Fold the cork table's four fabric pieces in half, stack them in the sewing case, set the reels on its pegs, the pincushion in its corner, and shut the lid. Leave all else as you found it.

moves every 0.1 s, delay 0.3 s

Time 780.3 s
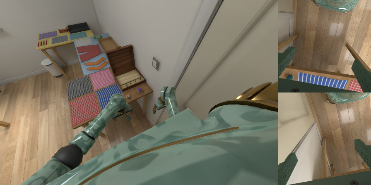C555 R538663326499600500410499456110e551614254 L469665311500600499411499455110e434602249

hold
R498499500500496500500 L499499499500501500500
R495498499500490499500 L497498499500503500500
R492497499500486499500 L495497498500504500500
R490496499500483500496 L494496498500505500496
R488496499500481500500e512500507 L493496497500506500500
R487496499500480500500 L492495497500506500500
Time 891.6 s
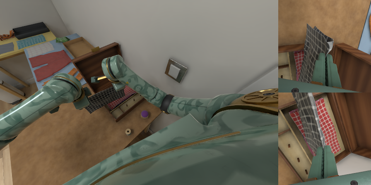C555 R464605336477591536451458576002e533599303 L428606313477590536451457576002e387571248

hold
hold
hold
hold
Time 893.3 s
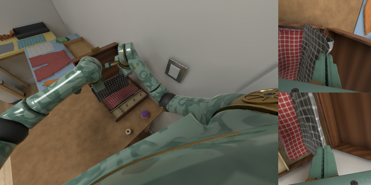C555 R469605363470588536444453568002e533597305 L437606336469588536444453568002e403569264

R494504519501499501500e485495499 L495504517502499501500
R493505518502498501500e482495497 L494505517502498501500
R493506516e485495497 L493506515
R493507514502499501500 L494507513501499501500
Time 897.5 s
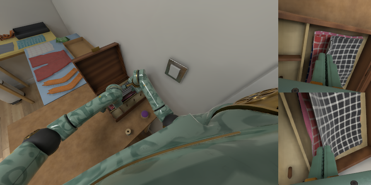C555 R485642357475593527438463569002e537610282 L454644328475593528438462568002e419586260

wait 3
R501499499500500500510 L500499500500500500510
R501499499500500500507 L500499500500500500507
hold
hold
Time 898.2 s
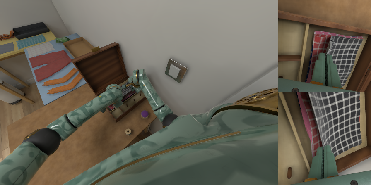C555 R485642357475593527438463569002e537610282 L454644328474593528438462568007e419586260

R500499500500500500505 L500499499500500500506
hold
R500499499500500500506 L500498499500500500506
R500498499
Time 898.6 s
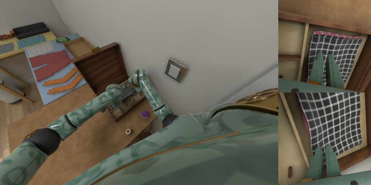C555 R485642357475593527438463569007e537610282 L454643328474593528438462568007e418586260

R501497499500500500503 L500497499500500500503
R501496499 L501496499
R501495499500500500503 L501495499500500500503
R501493499 L501493498
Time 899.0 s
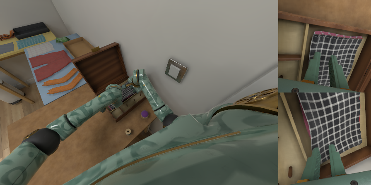C555 R485642356475593527438463569017e537610282 L454643328475593528438462568018e418586260

R501491498500500500503 L500491498
R500490498 L500490498
R500488497500500500503 L500489497500500500506
R500486496 L499487496e494495502
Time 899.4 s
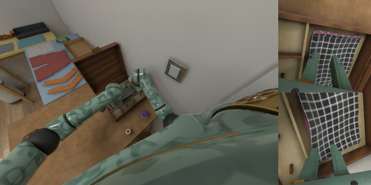C555 R485639356475593527438463569026e538609283 L454640327475593528438462568024e418586260

R499485495500500500503 L498484495500501500503
R498482494500501500500 L497482494
R497479492500501500504 L496479493500501500503
R496477491500501500500 L495478492
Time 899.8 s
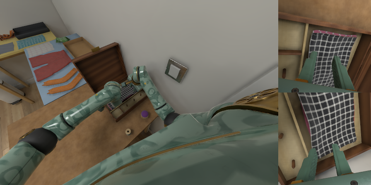C555 R486634355475593528438463569029e539609284 L454636326475593528438462568030e416585261

R496482492500501500500 L496482494
R498492496 L498491497
hold
hold
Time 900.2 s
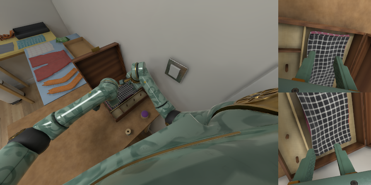C555 R484624351475593528439462570036e540608288 L452626323475593529439462569036e411582260

R501499500 L500500500500501500500
hold
hold
L484495493501500499500
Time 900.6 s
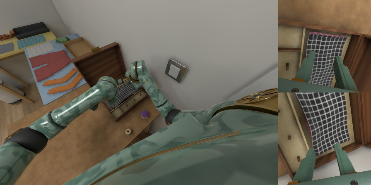C555 R484624351476593528439463570036e540608289 L452625323475593528438462569036e411582260

L467490488503500498500
L459488487504500498500
L460488488503500498500
L462490491503499498500
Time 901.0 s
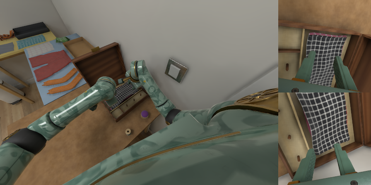C555 R484623351475593528439463570036e540608288 L447623321476593530439462569036e403581256

L463491494504499497500
L464492497504500497500
L466493499503500497500
L469495502503500497500
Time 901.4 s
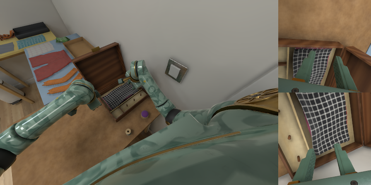C555 R484623351475593528439463570036e541608289 L432619317479592534437461567036e393579247

L471496505504500497500
L472498508504500497500
L473499510504500497500
L473499512504500496500
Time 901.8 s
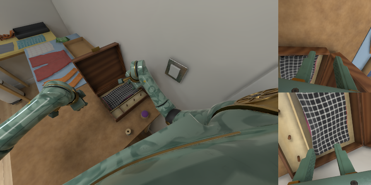C555 R484623351475593528439463570036e541608289 L417616317484591539435460565036e384576237

L472499514504500496500
L472499516504499496500
L471499517504499496500
L471499518505500496500
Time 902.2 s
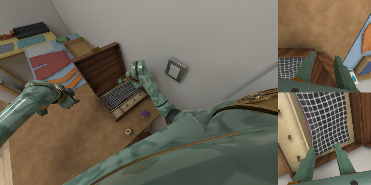C555 R484623351475593528439463570036e541608289 L404616321489589544433460563036e381575231

L472499520505500496500
L473499522504500496500
L473498525504500496500
L474498527505500496500
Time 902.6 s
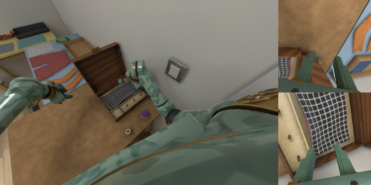C555 R484623351475593528439463570036e541608289 L392616329494587550430461560036e380573231

L476498526505500496500
L486499516
L496499505
L501499501
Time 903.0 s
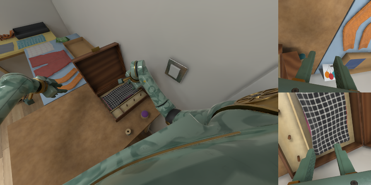C555 R484623351476593528439463570036e541608289 L378616341500583556428462557036e383572239

hold
R499499500500501501503
R496492500501505504500
R492485500502508506505
